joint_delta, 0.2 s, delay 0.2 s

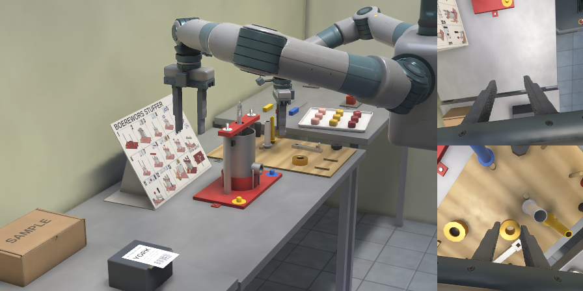R joints 99 52 -121 92 -85 66 7, 625 -400 81, 0 0 -100, 50 -87 0, 41. L joints 121 53 -116 99 -72 87 -51, 598 369 314, 0 0 -100, -100 3 0, 57. Torso joints 704. Camera -261 1982 884, 41 -85 -32, -90 -43 0

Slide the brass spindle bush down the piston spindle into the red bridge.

R584456525554549577579490 L500500500499500500500500
